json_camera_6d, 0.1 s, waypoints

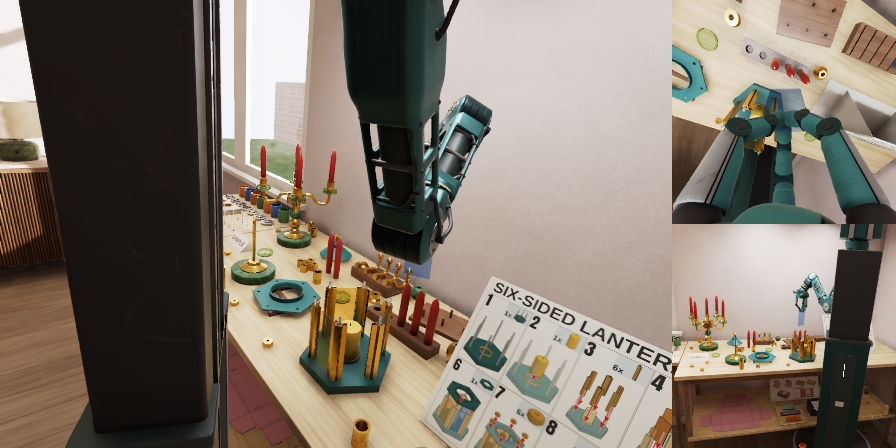R 188 5 765, -5 94 33, 53 31 -79, 0, tips 0 -6 152, 6 3 152, -9 5 152. Base. Camera 544, 9 -94 -33
{"arm": {"position": [0.188, 0.005, 0.765], "rotation": [0.845, -0.132, 0.518, 0.531, 0.307, -0.790], "gripper": 0.000, "thumb": [0.000, -0.006, 0.152], "index": [0.006, 0.003, 0.152], "middle": [-0.009, 0.005, 0.152]}, "base": [0.000, 0.000, 0.000]}

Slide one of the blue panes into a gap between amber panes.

{"arm": {"position": [0.135, 0.013, 0.742], "rotation": [0.951, -0.011, 0.309, 0.295, 0.324, -0.899], "gripper": 0.021, "thumb": [0.000, 0.015, 0.139], "index": [-0.018, -0.011, 0.132], "middle": [0.018, -0.010, 0.132]}, "base": [0.000, 0.000, 0.000]}
